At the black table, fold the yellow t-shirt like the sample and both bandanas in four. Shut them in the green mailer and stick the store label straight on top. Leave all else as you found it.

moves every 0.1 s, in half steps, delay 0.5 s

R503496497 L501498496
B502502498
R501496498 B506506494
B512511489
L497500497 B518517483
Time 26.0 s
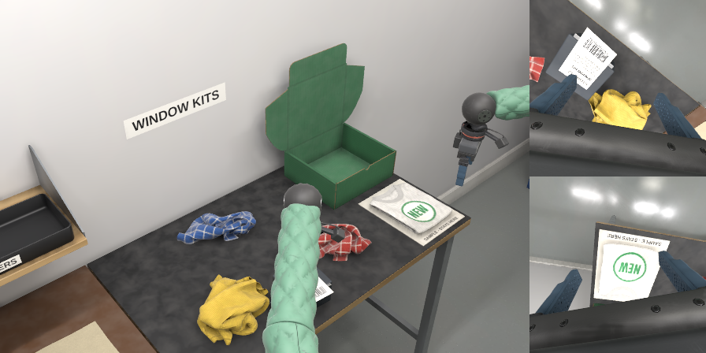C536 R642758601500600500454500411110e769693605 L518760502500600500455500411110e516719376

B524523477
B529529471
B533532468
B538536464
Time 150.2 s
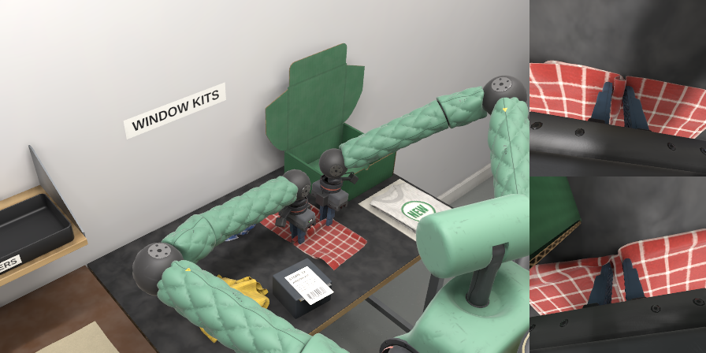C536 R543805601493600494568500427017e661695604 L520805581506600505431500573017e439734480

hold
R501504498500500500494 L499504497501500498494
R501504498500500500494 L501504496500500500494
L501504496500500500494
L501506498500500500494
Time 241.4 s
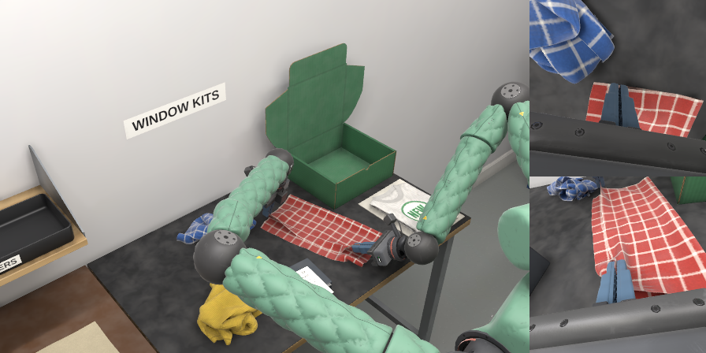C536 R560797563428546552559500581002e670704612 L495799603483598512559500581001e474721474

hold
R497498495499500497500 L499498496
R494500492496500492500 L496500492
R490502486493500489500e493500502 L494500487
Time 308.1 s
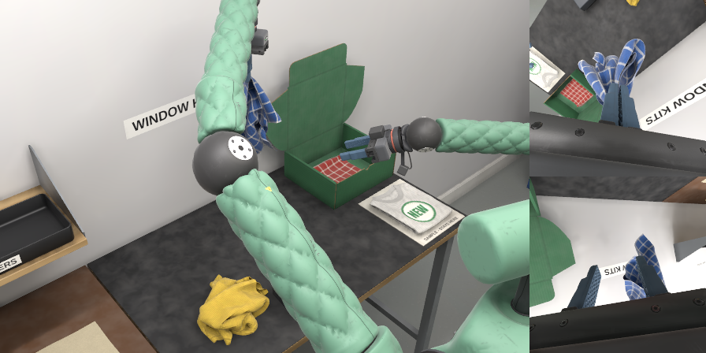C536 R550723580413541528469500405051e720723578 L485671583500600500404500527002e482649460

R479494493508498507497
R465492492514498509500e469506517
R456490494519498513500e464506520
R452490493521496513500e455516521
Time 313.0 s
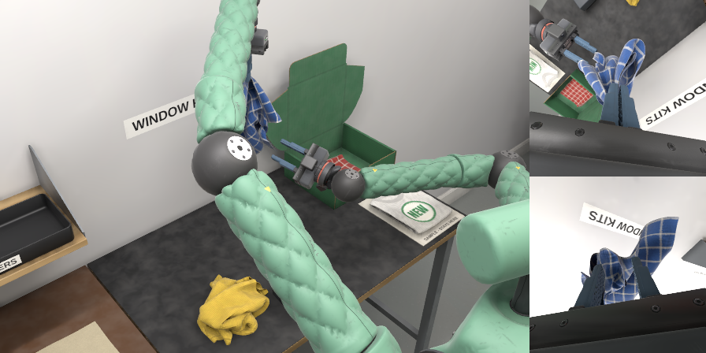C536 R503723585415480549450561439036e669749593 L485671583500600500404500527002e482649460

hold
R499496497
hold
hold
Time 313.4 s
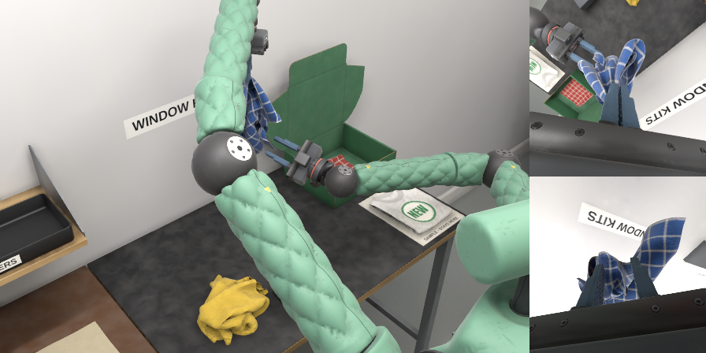C536 R500722587416480549450561439036e667748593 L485671583500600500404500527002e483649460

hold
hold
R501496496500500500491
hold
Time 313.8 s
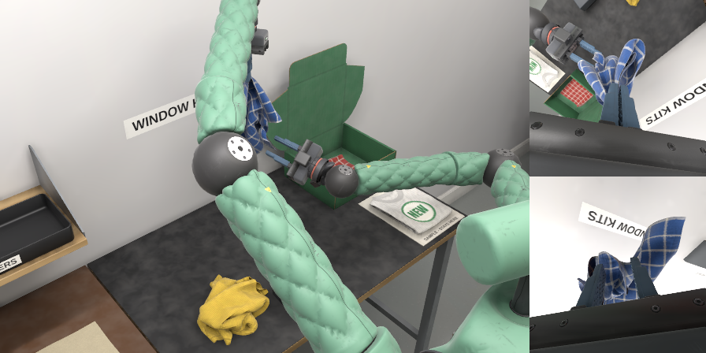C536 R500722587415480549450561439036e666748593 L485671583500600500404500527002e483649460

hold
hold
R499498496500500500490
hold
hold
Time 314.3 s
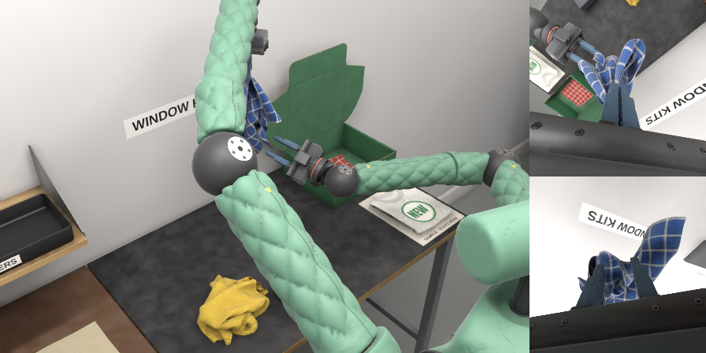C536 R500721587415480549450561439027e667748593 L485671583500600500404500527002e482649460

hold
R499496497500500500495
hold
R499496497500500500497
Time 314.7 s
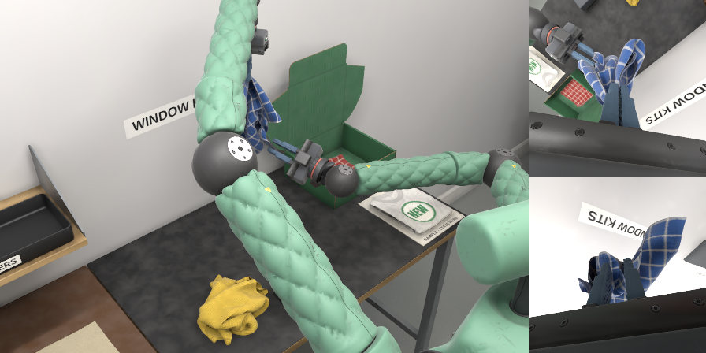C536 R500722587415480549450561439017e667748593 L485671583500600500404500527002e483649460

hold
R501496496
hold
hold
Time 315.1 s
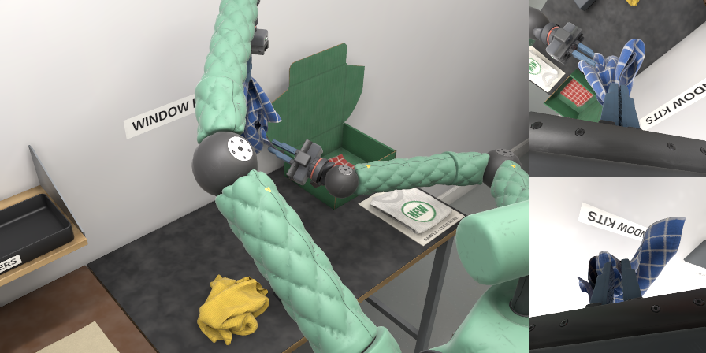C536 R500722587415480550450561439012e666748593 L485671583500600500404500527002e483649460

hold
R499496496500500500503
R499496496500500500503
R499496496500500500503
R499496497502500501496
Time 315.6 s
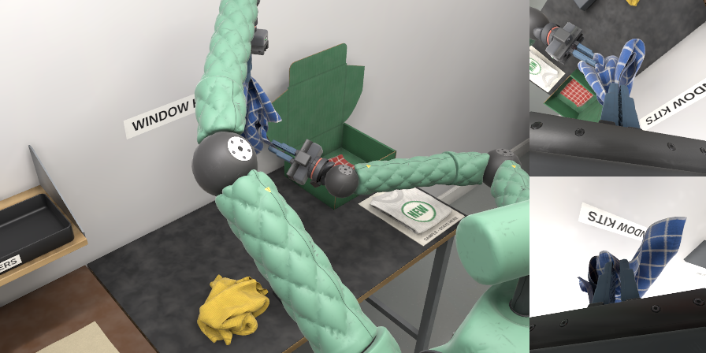C536 R500722587415480550450561439009e667748593 L485671583500600500404500527002e483649460

hold
R501498498500500500500
R501498496500500500497
hold
R499496496
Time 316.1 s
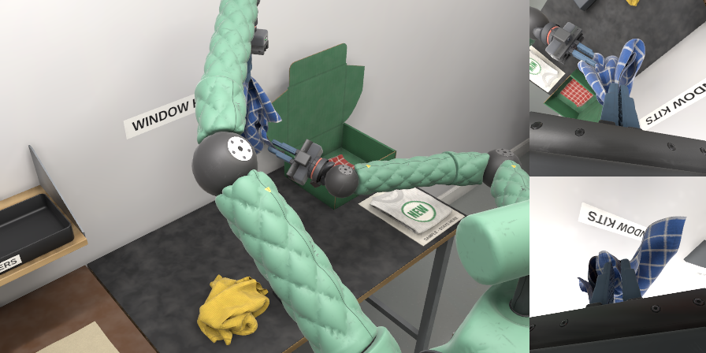C536 R500721587415480549450561439005e666748593 L485671583500600500404500527002e483649460

hold
hold
hold
hold
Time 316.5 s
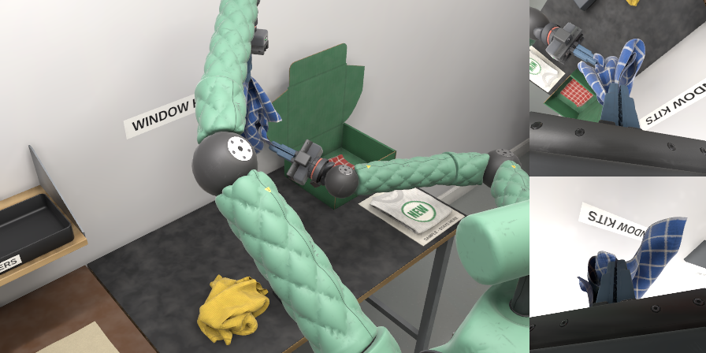C536 R500722587416480549450561439002e667748593 L485671583500600500404500527002e483649460

hold
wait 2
R501492498494500498500 L496498492
R503490499487498496500 L492498491
R506484500478496495500 L487498487
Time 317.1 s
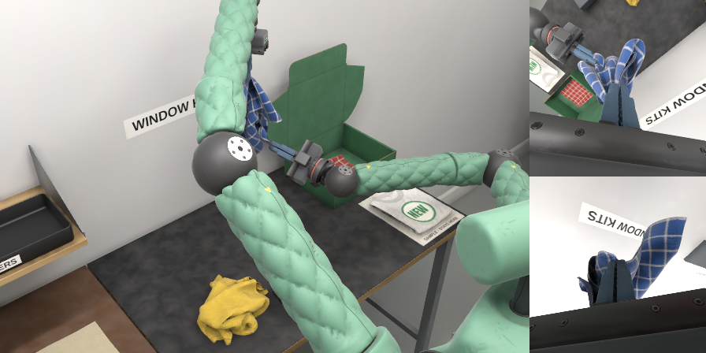C536 R500722587416480549450561439002e666748593 L485671583500600500404500527002e483649460

R508482503471496492500 L486498485
R509478505469496492500 L484498484
R507476504469496492500e509460503 L482500484
R507476504469496492500e509458503 L482500485
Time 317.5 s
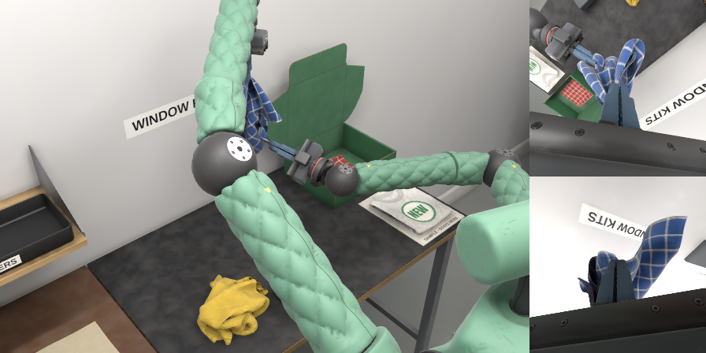C536 R501721587415484550451558435002e667747593 L484671583500600500404500526002e482649459

R508478503467494491500e510460501 L482500485
R508480503467494491500 L484504486e502516513
R506474502469496492500 L485502487
R506478502469496492500 L485504487
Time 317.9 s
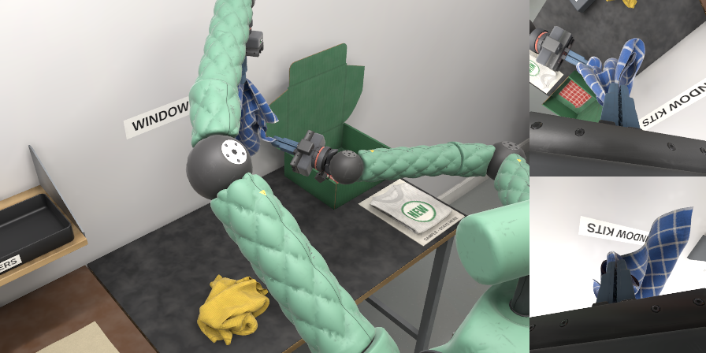C536 R502718588413497549455546424002e669740594 L481671581500600500404500527002e479650457

R504474501469496492500e502462501 L484500486e498514518
R504478499469494492500 L484504484
R504476499469494492500 L484504484
R504474499469496492500 L484504486
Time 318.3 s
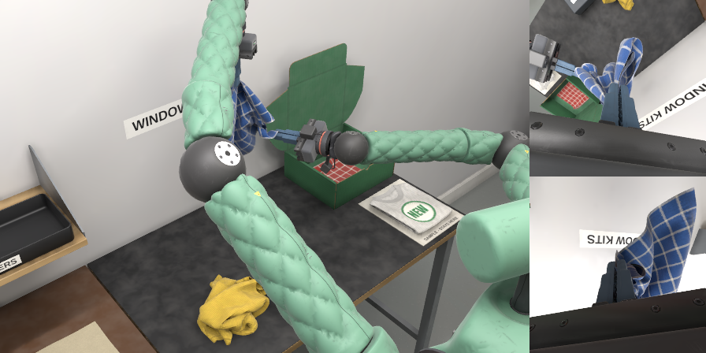C536 R504714590412513545460530413002e671732594 L477672579500600500404500527002e477650455

R504474501472496489500 L485504489
R503474499481492481500 L485506489
R503472499491488476500 L485508489
R501472496494486473500 L484510486
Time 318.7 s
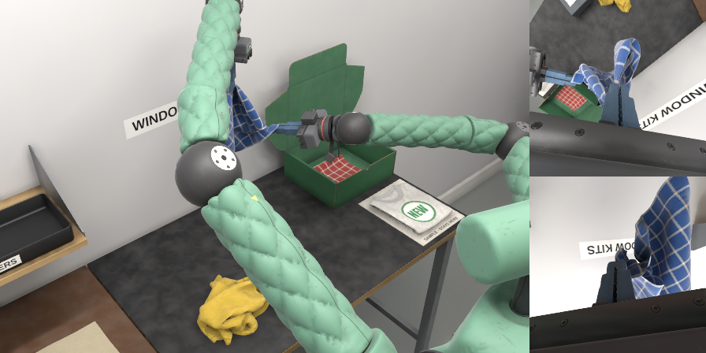C536 R505709590411529536465509407002e673724594 L474673576500600501404500527002e475650452

R502472494495486471500 L484512486
R502470494496486469500e467454498 L483514488
R503470497496486469500 L485516489
R503470497495486471500 L485516489
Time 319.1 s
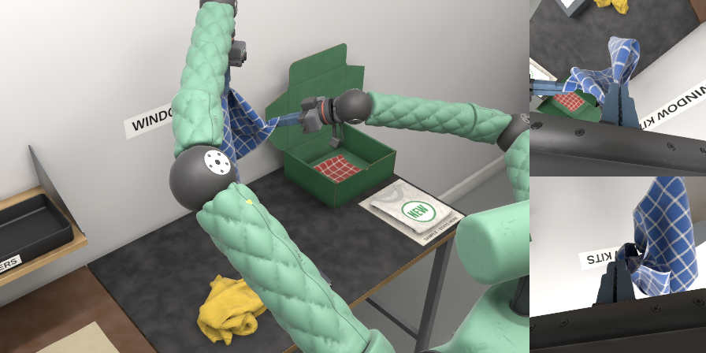C536 R505705591414542528470501405002e672716593 L471675575500600500404500527002e473651451

R504468495495484471500 L485518489
R503468497495486471500 L485518489e494516511
R501470496497486472500 L489518490
R502472494497486470500 L490516491
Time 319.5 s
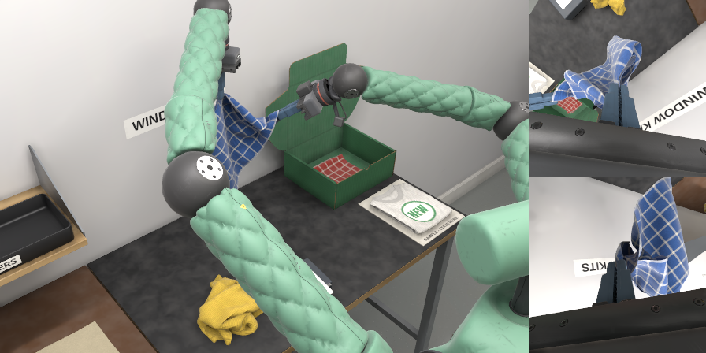C536 R506699591422560518480503402002e667706593 L467679573500600500404500526002e470653448

R502472494497486470500 L490518491
R502472494497484472500 L492516491
R501474496499482472500 L494518492
R499474496502480475500 L498518493
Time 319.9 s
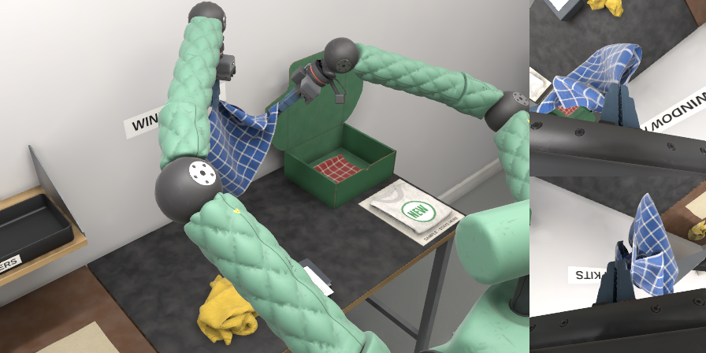C536 R507694591435576507491502400002e659699592 L464683572500600500404500526002e467654446

R499478496503480478500 L498518493
R501484496503488486500 L499510496
hold
hold
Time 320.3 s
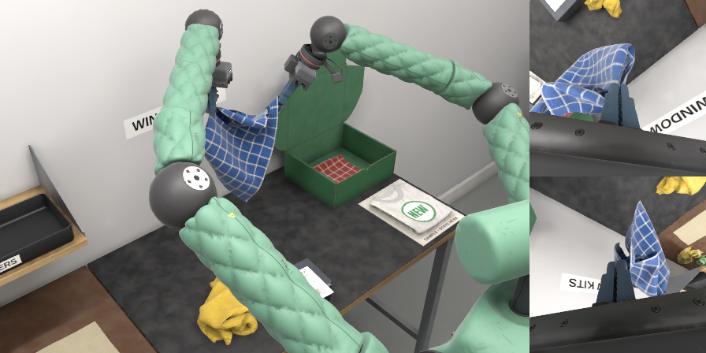C536 R507689591451587499503500400002e649692590 L463687571500600500404500527002e465656445

hold
hold
hold
hold
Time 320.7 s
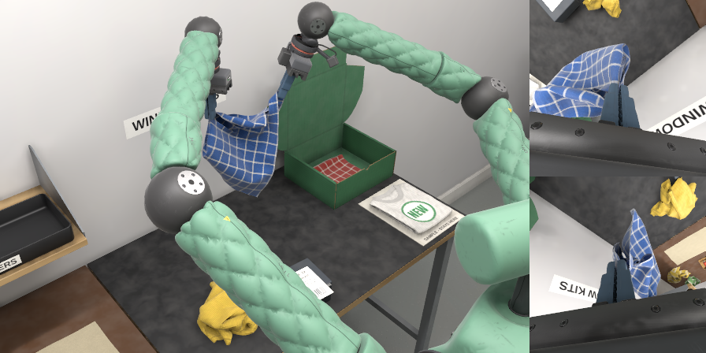C536 R507686590461592496512501401002e643688588 L462690571500600500404500527002e464657444

L499498496
hold
R501492496502494494500 L499502496
R499486497503486486500 L498510493e503514518
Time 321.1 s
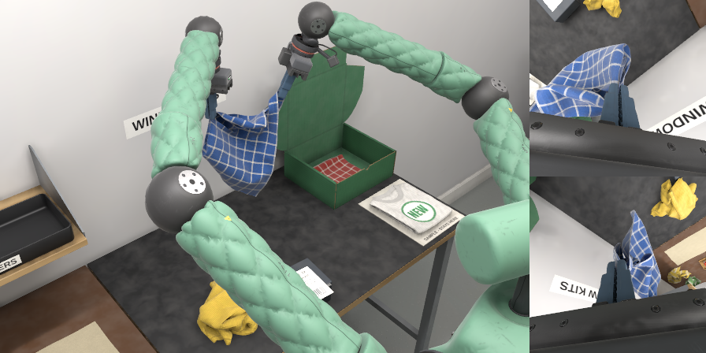C536 R507686591461592496512501401002e643688589 L463690571500600500404500527002e464657444

R497480495502480480500e444476484 L498516493e501514515
R497480495504476476500 L496514494
R499476496507476479500 L497510495500500500510
R501480496508480484500 L499506496500500500508
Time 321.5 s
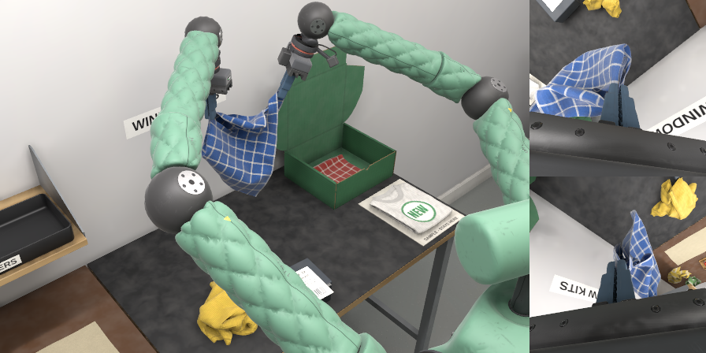C536 R507686591462593496513501401002e642688588 L462690571500600500404500526002e463657444

R501480496510482489500 L501502496502500501522
R503480497511482491500e467478485
R501480496511482491500e474474483 L500498494500500500529
R501480496511482491500e477470482
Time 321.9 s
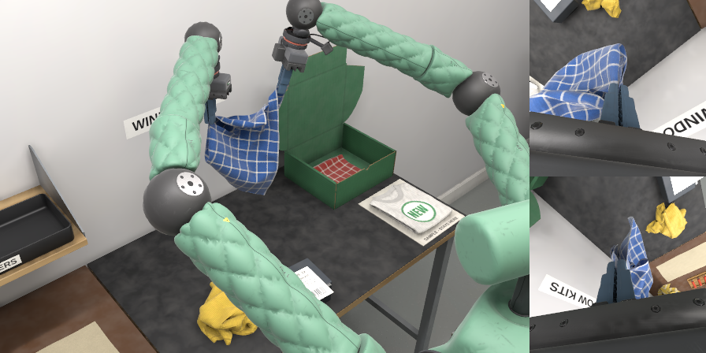C536 R507682591477597493529500404002e633682585 L462694570500600500404500527002e463658443

R499480496511482493500e478470482 L496502492504500499510
R499480496510484495500e480472483 L494506492511504497500
R499478496509486497500e482474484 L487512483517508493500
R499476496509486497500e482476484 L480522472524512491500
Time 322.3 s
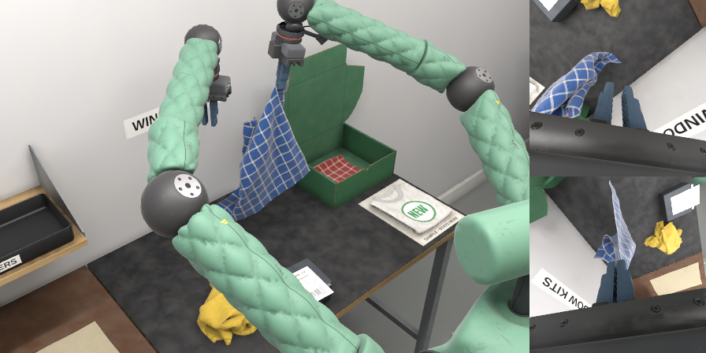C536 R507679591485599498541504409002e630676582 L462695570500600501404500527035e462658443

R499474496509486497500e482480484 L473532466528512490503
R499476496509486499500e478488489 L471542461529512489500
R501480498509486499500 L476546465527512488500
R502486501507488498500 L485544474529514489500
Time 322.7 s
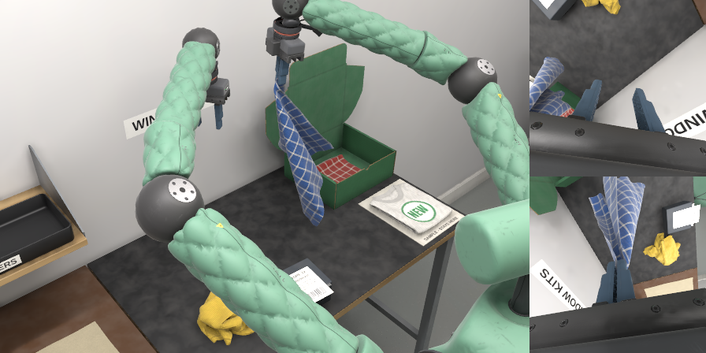C536 R507675591490599503552508415002e629668579 L460696569502600507404500529045e458660438

R503492499505490497500 L497544482529512489503
R503496499 L506542487528508486500e461564458
L511540491528506486500
L513540492530504485500
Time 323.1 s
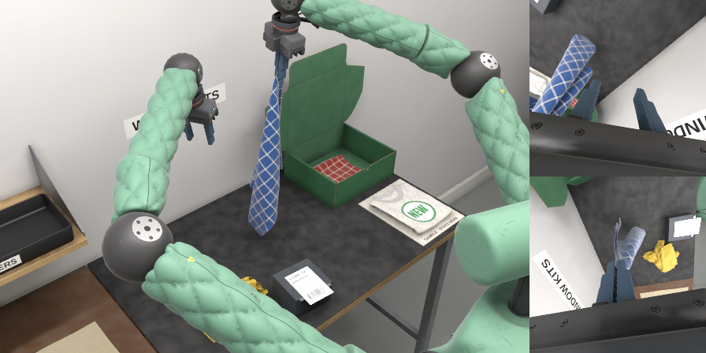C536 R507671590491599508560512421002e629664576 L455705562511596526407501538048e445669421

L516540490528504484500
L516544490528504484500
L521544492528506484503e476574471
L525546494530506485500
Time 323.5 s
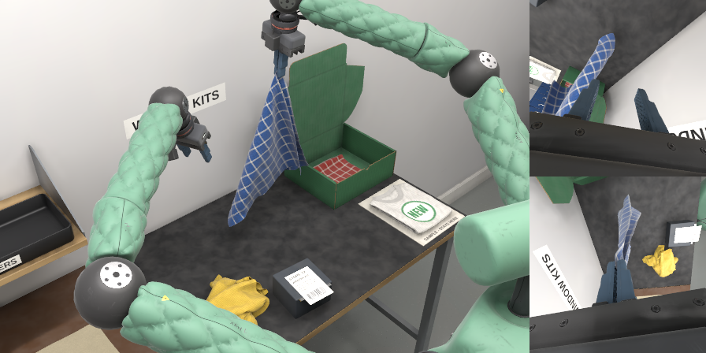C536 R506670590492599510564513424002e628663576 L455715559523586546410500544051e436681409

L529544495530504485500
L532546498528504484500
L535544501528506486500
L541548503528506484500e489586494
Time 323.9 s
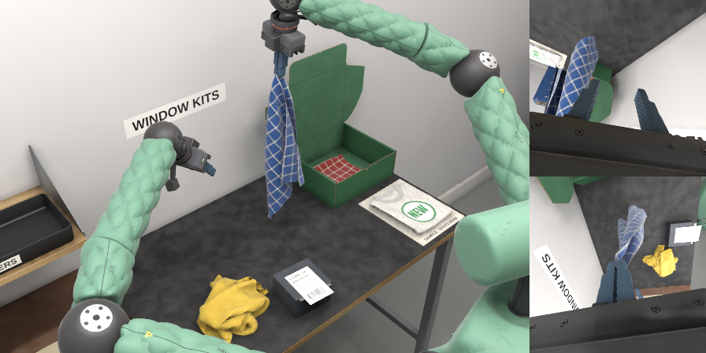C536 R506670590492599510564513424002e628663576 L458725557534572561412501547051e430695398

L539544502526504485500e492580497
L537532504520504490500e495568503
L526520504515502494500e497550508
L514506503
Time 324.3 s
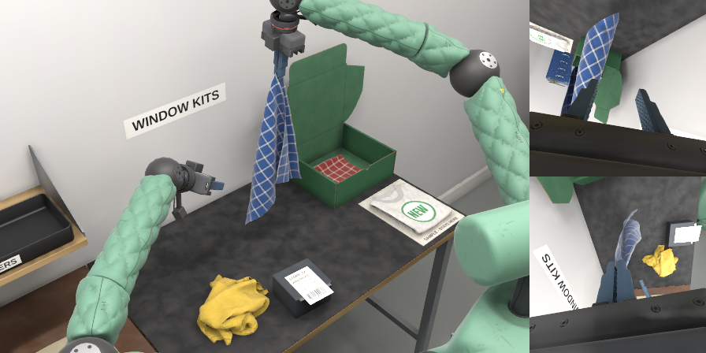C536 R506670590492599510564513424002e628663576 L464734557542556571414501550054e427710392

hold
L504494499
hold
hold
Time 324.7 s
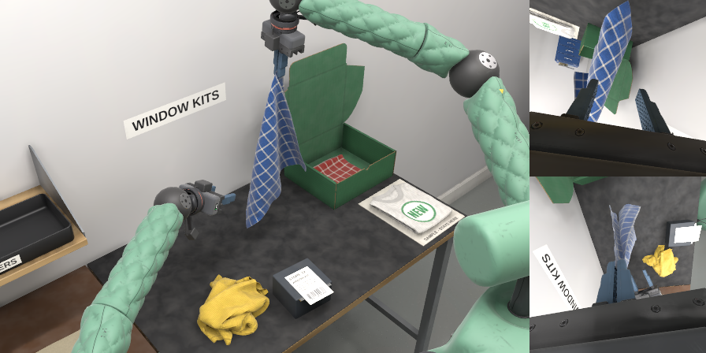C536 R506670590492599510564513424002e628664576 L470742558548541578415500552054e426722390

hold
R506498502 L505496504
R508498501
L506496502
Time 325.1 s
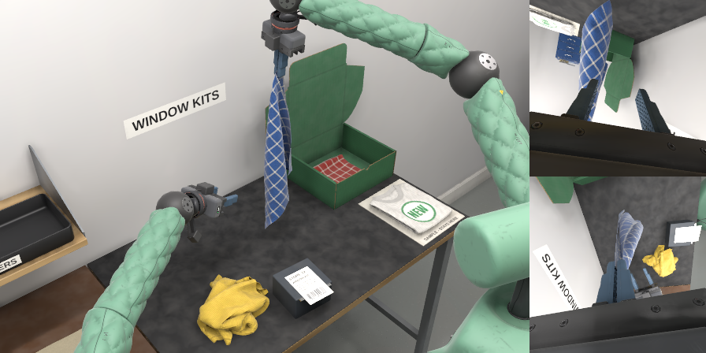C536 R506670590492599510564513424002e628664575 L470742558548541578415500552054e426722389

hold
R504496499
hold
hold
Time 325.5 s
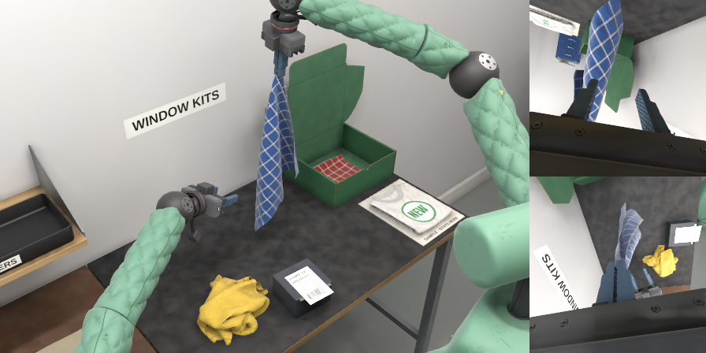C536 R507670591492599510564513424002e628664575 L470742558548541578415500552054e426722390

hold
hold
hold
hold
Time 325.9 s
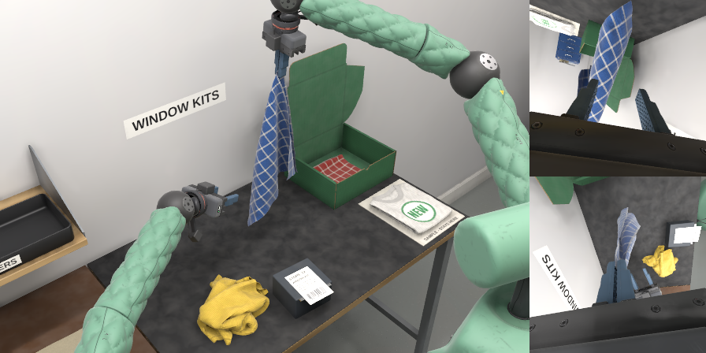C536 R507670591492599510564513424002e629664575 L471742558548541578415500552054e426722390

hold
hold
hold
hold
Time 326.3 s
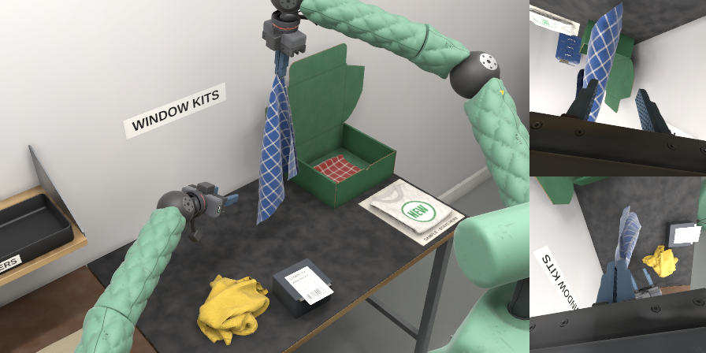C536 R507670591492599510564513424002e629664576 L471742558548541578415500552054e426722390

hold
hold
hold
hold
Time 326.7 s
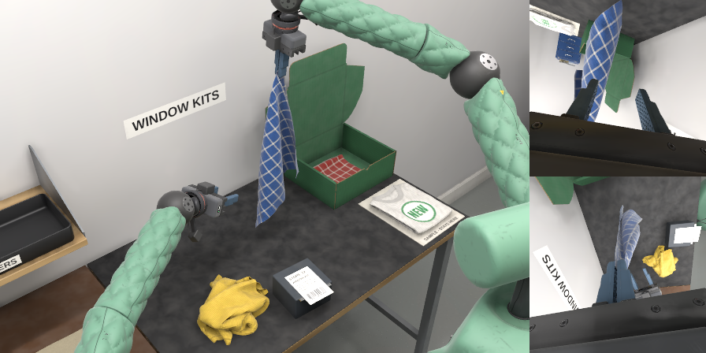C536 R507670591492599510564513424002e629664576 L471742558548541578415500552054e426722390

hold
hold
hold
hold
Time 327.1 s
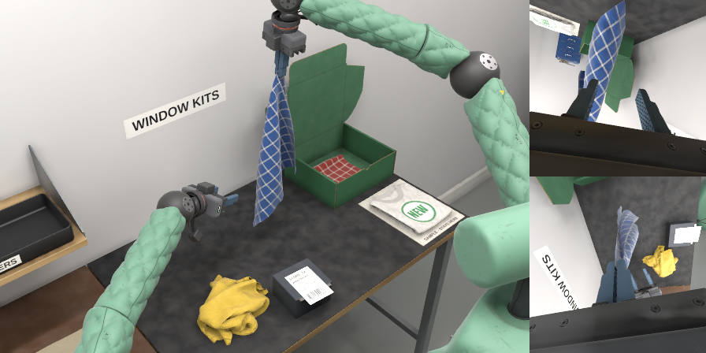C536 R507670591492599510564513424002e629664576 L471742558548541578415500552054e426722390

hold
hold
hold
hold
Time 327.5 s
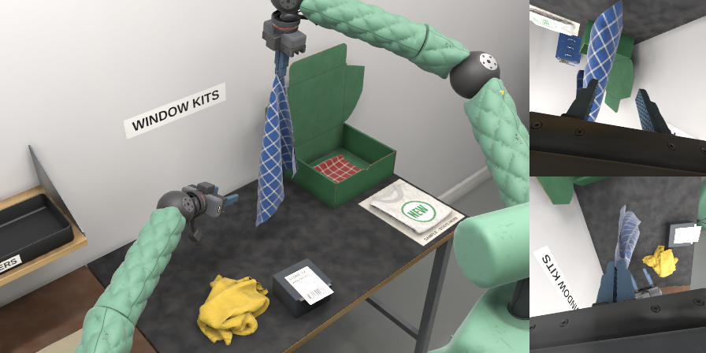C536 R507670591492599510564513424002e629664576 L471742558548541578415500552054e426722390

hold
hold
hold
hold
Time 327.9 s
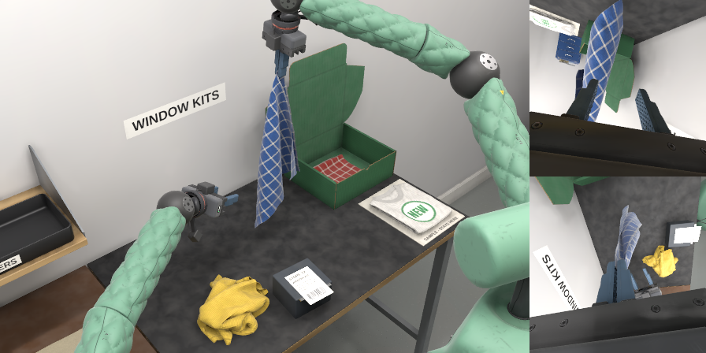C536 R507670591492599510564513424002e629664576 L471742558548541578415500552054e426722390

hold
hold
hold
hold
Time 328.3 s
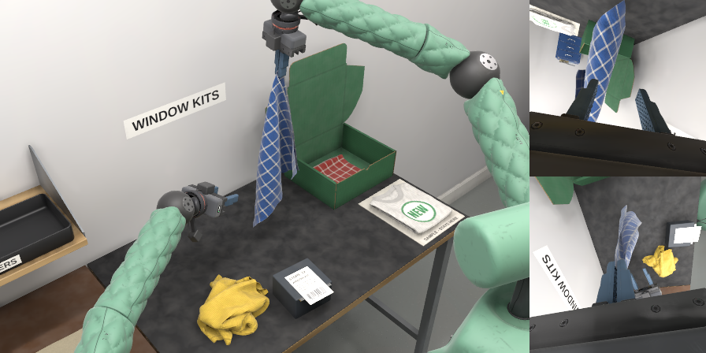C536 R507670591492599510564513424002e629664576 L471742558548541578415500552054e426722390

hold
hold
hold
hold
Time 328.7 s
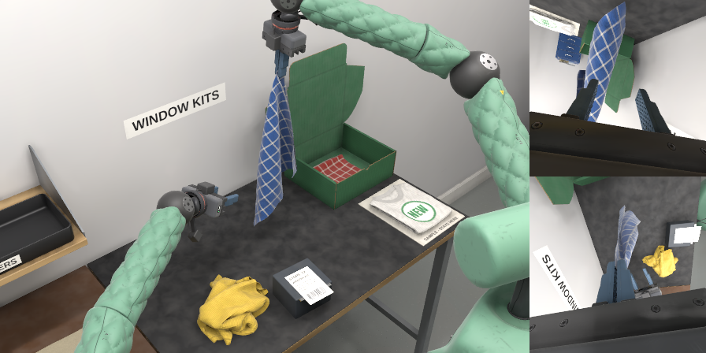C536 R507670591492599510564513424002e629664576 L471742558548541578415500552054e426722390

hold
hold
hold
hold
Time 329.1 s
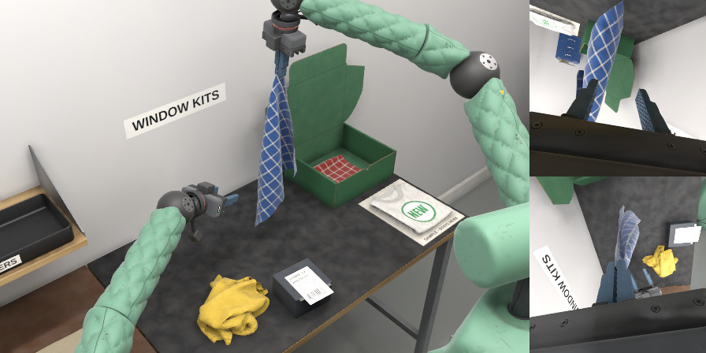C536 R507670591492599510564513424002e629664576 L471742558548541578415500552054e426722390

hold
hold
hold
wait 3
L513496498503498499500
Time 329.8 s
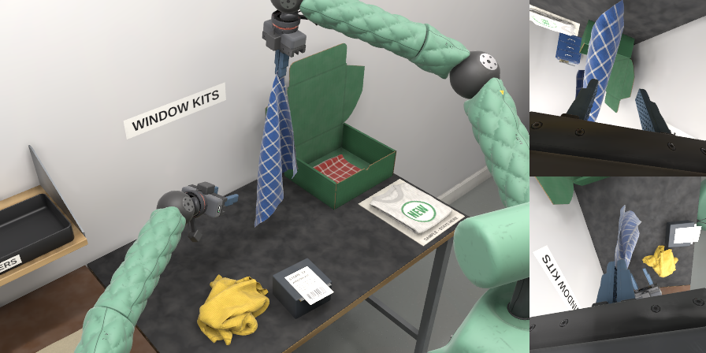C536 R507670591492599510564513424002e629664576 L471742558548541578415500552054e426722390

L527496496503496497500
L540498494505492497500
L547498497507490498496
L554498497507488498500
L553498499508488496494e506448515
L548496501507490498500e510434522
L545498504507490498500e515424532
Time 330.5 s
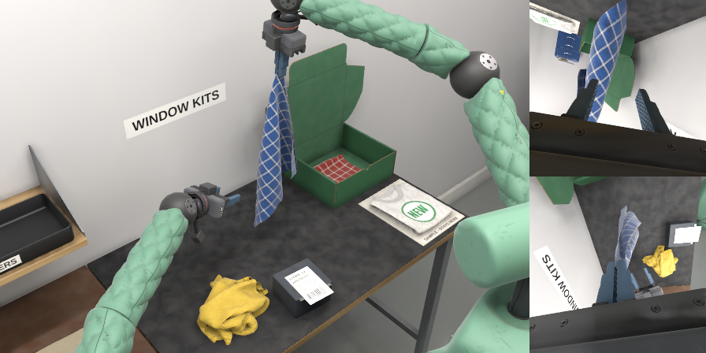C536 R507670591492599510564513424002e629664576 L474742558547539580414500551054e426721389

L549498506505494497500e522406541
L543498504503496497500e533386547
L528496505503494499500e537396548
L522498503503492499497e530428542
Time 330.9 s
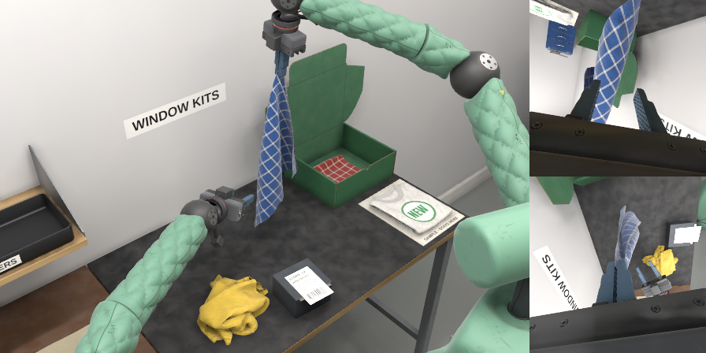C536 R507670591492599510564513424002e629664576 L483742557541533585410500543048e427708390

L525500506503492499500e529444547
L532500511505490497500e537438561
L539500517507488498497e545434574
L539500521507488498500e546446576
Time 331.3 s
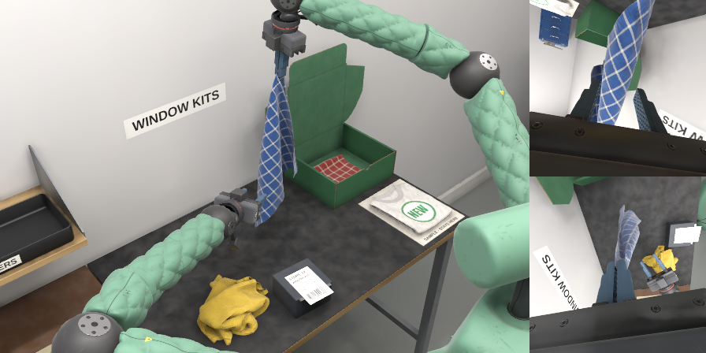C536 R507670591492599510564513424002e628664575 L491742558538529588408500539048e435681396

L540498526506490500500e541460575
L540498526506492500500e537472573
L538498525507490498496
L538498525507490498500
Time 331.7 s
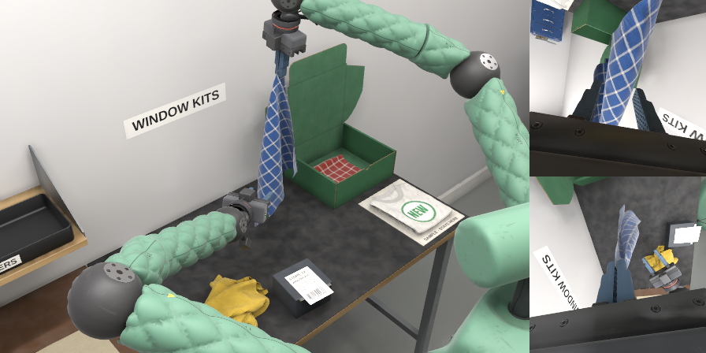C536 R507670591492599510564513424002e628664576 L496742560532525591406500533042e444665406

L539498528506490500500
L539498530506492500500
L537498527507492498500
L529498520505494497500
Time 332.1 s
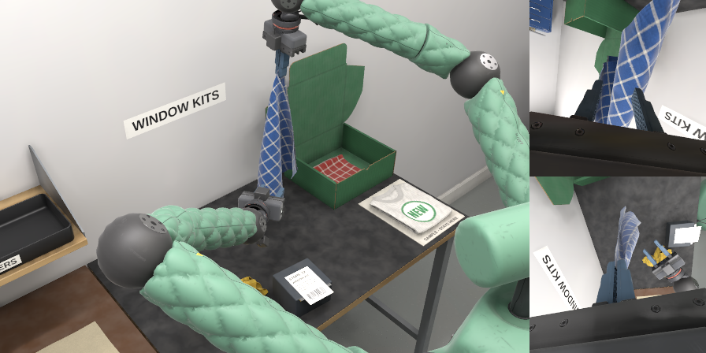C536 R507670591492599510564513424002e628664576 L504743566525520595403500526038e454655419

L521498513504496499497
hold
L503496499500498500500
hold
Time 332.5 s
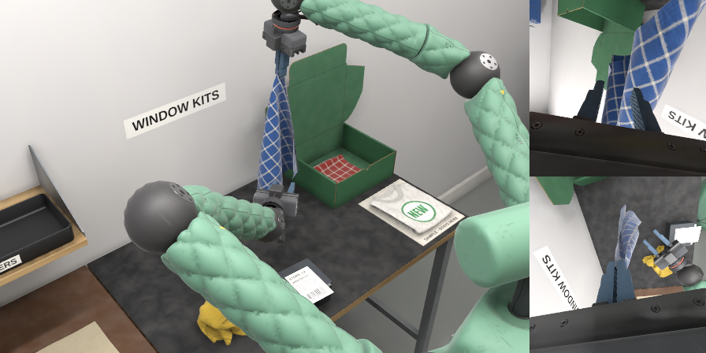C536 R507670591492599510564513424002e628664575 L511743572520516597402500520038e462651431

hold
L501498498
hold
hold
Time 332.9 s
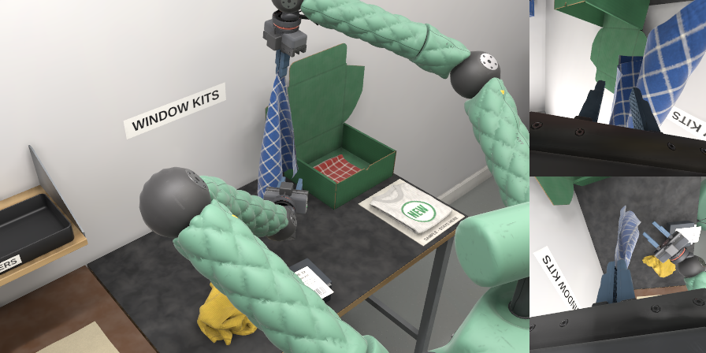C536 R507670591492599510564513424002e628664576 L515743574517514598402500517035e464650435

hold
hold
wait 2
L499496496
hold
